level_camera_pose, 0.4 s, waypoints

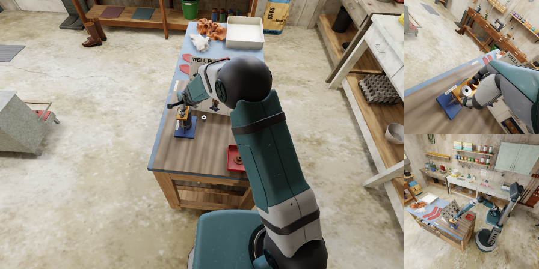R -97 702 610, -14 99 -3, -22 0 97, 24, tips 13 19 124, 15 74 126, 7 43 67. Base. Head 6 56. Camera 925, 0 83 56, 100 0 0
R476676402486599497478500597024t500500500i500500500m500500500 B500500500 E500500

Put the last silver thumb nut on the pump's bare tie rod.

R486673410486599497477500597026t502500500i500501500m500501506 B500500499
